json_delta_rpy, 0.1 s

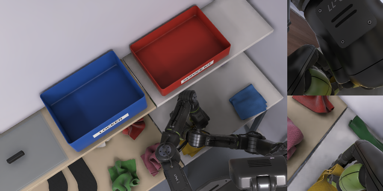R 446 30 22, 0 0 -100, 100 8 0, 0, tips 15 37 124, 20 53 126, 8 50 127, -13 47 122, -27 49 109. L 439 -66 25, 12 1 -99, 99 9 12, 0, tips 16 -33 123, 21 -47 125, 5 -46 125, -13 -47 122, -28 -49 109. Base. Camera -15 321 1932, 36 -13 -92, -55 -83 -10

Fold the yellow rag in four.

{"right": {"position": {"x": -0.9, "y": 0.0, "z": 0.5}}, "left": {"position": {"x": -0.6, "y": -0.2, "z": 0.5}}, "base": {"forward": 4.6, "left": 0.0, "turn_left": 0.0}}
